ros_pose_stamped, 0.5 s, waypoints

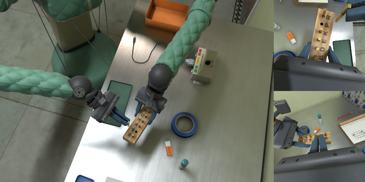R 890 -153 195, 72 44 -54, 52 -85 0, 5. L 891 -69 122, 22 -44 -87, -90 -44 0, 52. Camera 1224 -325 1194, -37 25 -89, 52 85 1
right_pose: {position: {x: 0.8903, y: -0.1526, z: 0.1950}, orientation: {x: -0.844, y: -0.237, z: -0.463, w: 0.130}}
right_gripper: {position: 0.0054}
left_pose: {position: {x: 0.8909, y: -0.0691, z: 0.1223}, orientation: {x: 0.819, y: -0.514, z: 0.218, w: 0.134}}
left_gripper: {position: 0.0518}

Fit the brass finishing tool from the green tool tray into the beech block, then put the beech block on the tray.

right_pose: {position: {x: 0.9177, y: -0.1357, z: 0.1773}, orientation: {x: -0.833, y: -0.252, z: -0.471, w: 0.144}}
right_gripper: {position: 0.0000}
left_pose: {position: {x: 0.8909, y: -0.0690, z: 0.1231}, orientation: {x: 0.818, y: -0.514, z: 0.219, w: 0.135}}
left_gripper: {position: 0.0380}
